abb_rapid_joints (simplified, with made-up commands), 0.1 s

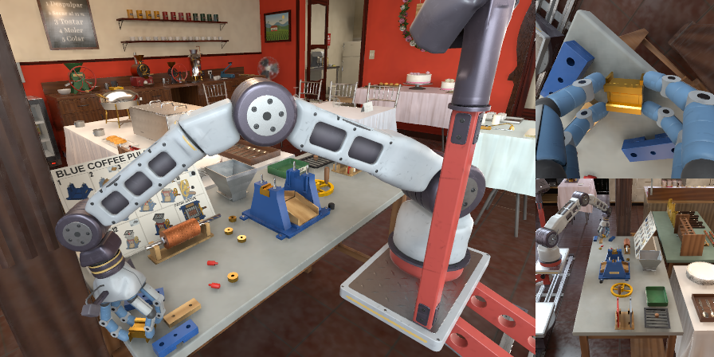R joints -56 59 66 4 67 14, 656 558 24, -17 -14 -98, 75 62 -22, 38, tips 18 -27 146, 18 27 146, -18 27 146, -18 -27 146. Torso joints 369. Base. Camera 107 699 550, 67 -64 -38, -70 -71 -3
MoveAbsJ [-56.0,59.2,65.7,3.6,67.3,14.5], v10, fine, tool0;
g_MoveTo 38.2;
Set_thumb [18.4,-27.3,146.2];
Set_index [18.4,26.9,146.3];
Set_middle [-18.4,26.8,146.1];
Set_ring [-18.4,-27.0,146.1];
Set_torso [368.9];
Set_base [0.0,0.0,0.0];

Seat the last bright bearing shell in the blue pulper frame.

g_MoveTo 20.3;
Set_thumb [18.4,-18.0,143.4];
Set_index [18.4,12.5,142.4];
Set_middle [-18.4,11.9,142.1];
Set_ring [-18.4,-12.6,142.1];
Set_base [0.0,0.1,0.0];
